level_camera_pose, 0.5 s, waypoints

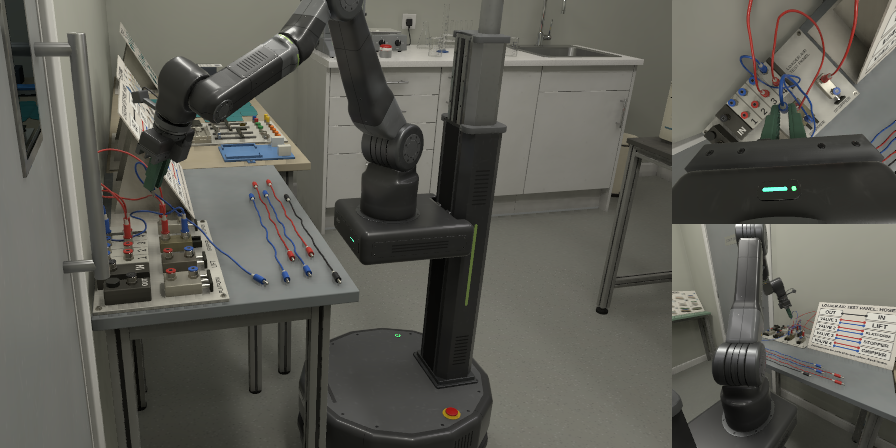R -346 426 1240, -36 92 17, 41 -1 91, 11. Base. Camera 590, 1 38 93, 100 -4 0
R414606560464592517541499591011 B500500500

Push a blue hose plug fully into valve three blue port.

R398614548459580543572500570000
